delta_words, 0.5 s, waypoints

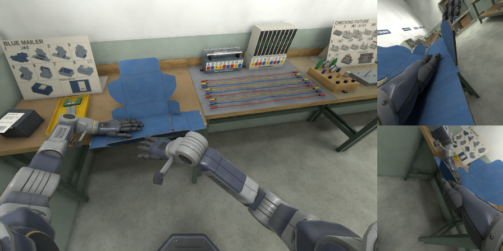R -107 529 286, -7 100 6, -81 -9 58, 29, tips 56 104 74, 27 143 97, 4 153 102, -18 151 89, -39 120 89. L -305 605 456, 38 92 11, -89 39 -23, 30, tips 55 -104 75, 27 -143 97, 4 -153 102, -18 -145 97, -40 -122 87. Base. Head 0 48. Camera 1405, 0 74 67, 100 0 0

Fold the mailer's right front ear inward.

R right 117 down 7 away 38 tipnear 3 ccw 8 tipright 5 open 1t500500500i500500500m500501499r500494508l499503496 L left 2 down 9 near 2 tipnear 1 tipleft 2 close 15i500507507m501509509r501503503l499498497 B500500500 E500499
